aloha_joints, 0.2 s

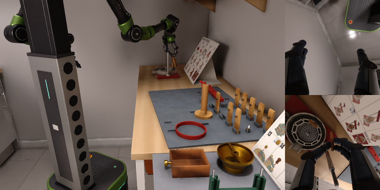R joints 22 23 82 26 -103 78, 600 -409 1048, 11 -28 -95, -12 -96 27, 3, tips 0 -10 145, 12 10 146, -12 10 147. L joints -1 -43 129 0 -108 1, 191 220 960, 30 0 -95, -95 0 -30, 126, tips 0 75 145, 12 -74 147, -12 -74 147. Torso joints 816. Base. Camera -854 -1028 1339, 79 49 -36, 51 -86 -4
[-0.011, -0.750, 2.247, 0.001, -1.891, 0.009, 1.00, 0.000, 0.075, 0.145, 0.012, -0.074, 0.147, -0.012, -0.074, 0.147, 0.376, 0.403, 1.432, 0.457, -1.805, 1.363, 0.03, 0.000, -0.010, 0.145, 0.012, 0.010, 0.146, -0.012, 0.010, 0.147, 0.816, 0.000, 0.000, 0.000]

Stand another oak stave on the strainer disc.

[-0.012, -0.749, 2.246, 0.002, -1.892, 0.010, 1.00, 0.000, 0.075, 0.145, 0.012, -0.074, 0.147, -0.012, -0.074, 0.147, 0.306, 0.412, 1.365, 0.453, -1.761, 1.323, 0.00, 0.000, -0.001, 0.140, 0.012, 0.002, 0.143, -0.012, 0.002, 0.143, 0.816, 0.000, 0.000, 0.000]
